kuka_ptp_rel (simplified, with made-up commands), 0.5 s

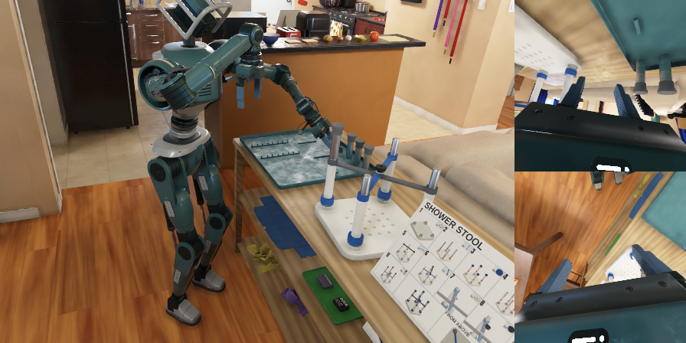R joints 106 43 -70 109 -67 115 -108, 377 -178 479, 0 0 -100, 0 100 0, 110. L joints 61 55 -82 103 28 -56 68, 576 271 179, 70 4 -71, -4 100 1, 54. Torso joints 488. Base. Camera 945 -1335 909, -36 80 -48, 90 43 4

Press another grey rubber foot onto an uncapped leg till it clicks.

L: PTP_REL {A1 -3.18, A2 -0.88, A3 3.46, A4 -11.01, A5 -2.61, A6 -4.91, A7 10.50}
